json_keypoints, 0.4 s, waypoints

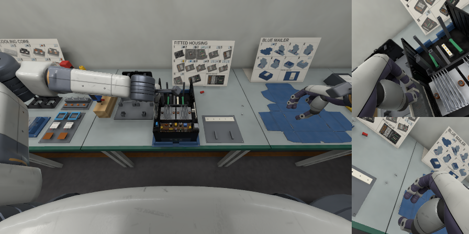R 390 -429 278, 1 -1 -100, 100 -9 1, 33, tips 15 23 124, 24 71 126, 7 71 125, -10 40 66, -21 39 59. L 514 90 187, 7 2 -100, -100 -4 -7, 0, tips 15 -39 125, 16 -56 126, 6 -45 66, -10 -42 59, -22 -41 53. Base. Head 0 54. Camera 123 0 613, 58 0 -81, 0 -100 0
{"right": {"points": [389.3, -428.4, 397.7, 363.7, -426.9, 277.5, 416.7, -431.5, 277.9], "thumb": [14.9, 22.7, 124.5], "index": [23.9, 70.6, 125.6], "middle": [6.6, 71.1, 125.1], "ring": [-10.0, 39.9, 65.7], "little": [-21.3, 39.0, 59.1]}, "left": {"points": [505.1, 88.3, 306.3, 504.0, 90.1, 185.9, 523.9, 90.8, 187.4], "thumb": [15.0, -39.1, 124.6], "index": [16.0, -55.6, 125.9], "middle": [6.3, -44.6, 65.7], "ring": [-10.3, -41.8, 58.9], "little": [-21.5, -41.0, 53.3]}, "base": [0.0, 0.0, 0.000], "head": [0.001, 0.949]}

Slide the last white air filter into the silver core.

{"right": {"points": [389.8, -428.8, 397.5, 363.8, -427.5, 277.4, 416.8, -432.2, 277.7], "thumb": [14.9, 22.8, 124.5], "index": [23.9, 70.5, 125.6], "middle": [6.6, 71.0, 125.1], "ring": [-10.1, 39.8, 65.6], "little": [-21.0, 39.0, 59.2]}, "left": {"points": [505.8, 85.1, 267.4, 503.6, 90.0, 147.1, 523.5, 90.7, 148.5], "thumb": [16.0, -46.3, 122.4], "index": [18.0, -48.3, 122.7], "middle": [6.3, -44.5, 65.5], "ring": [-9.5, -41.3, 59.3], "little": [-20.7, -40.1, 54.2]}, "base": [0.0, -0.7, 0.000], "head": [0.001, 0.948]}
